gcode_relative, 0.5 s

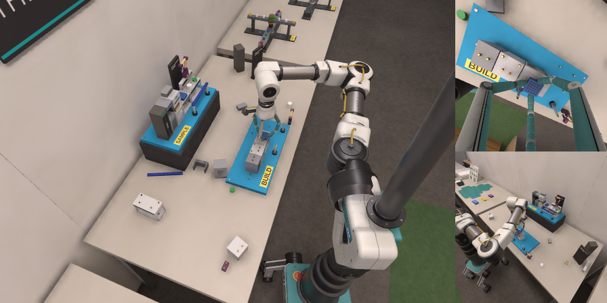R 284 -487 109, -2 -5 -100, -31 -95 5, 29, tips 0 -17 198, 20 11 199, -21 11 199. Base. Camera 359 336 1084, 6 -60 -80, -100 -6 -3

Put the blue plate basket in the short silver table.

G91 G1 X-0.1 Y-0.2 Z-9.3 A0.0 B0.0 C0.0 S14.3
M100 (middle) 0.1 0.1 -1.0
